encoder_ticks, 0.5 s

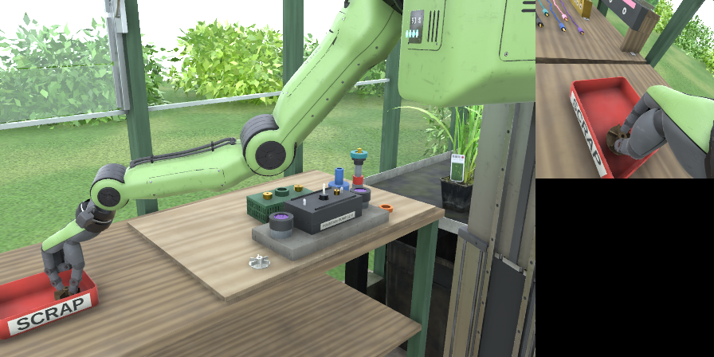R joints 33 12 50 -47 27, 655 -297 40, 4 10 -99, 88 -47 -1, 3, tips 15 35 125, 15 61 126, 7 45 63, -10 43 56. Torso joints 840. Base. Camera 460 520 486, -23 -92 -31, -97 24 -2
2418,2182,2611,1512,2357,3,15,35,125,15,61,126,7,45,63,-10,43,56,840,0,0,2048

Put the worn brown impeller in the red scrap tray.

2436,2178,2538,1567,2353,0,16,44,122,17,52,123,7,45,64,-10,43,57,840,0,0,2048
